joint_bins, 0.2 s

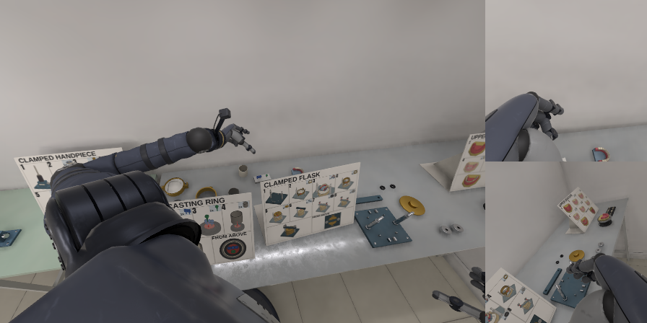R joints -18 23 23 141 48 -64 58, 430 -254 361, 41 73 -55, 86 -51 -2, 96, tips 15 -12 123, 21 106 124, 4 106 125, -13 107 122, -28 104 102. L joints -25 62 14 130 26 -48 113, 492 353 350, 59 -55 -59, -64 -77 7, 72, tips 15 12 123, 16 -104 124, 6 -45 82, -10 -41 79, -22 -39 80. Torso joints 929. Base. Head 41 49. Camera 109 52 788, 50 43 -75, 66 -75 0

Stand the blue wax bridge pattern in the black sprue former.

128 128 128 128 128 128 128 255 128 128 128 128 128 128 128 128 128 128 128 128 128 128 128 128 128 128 128 128 128 128 190 128 128 128 128 128 128 128 128 126 128 127 129 129 128 125 128 128 128 128 128 128
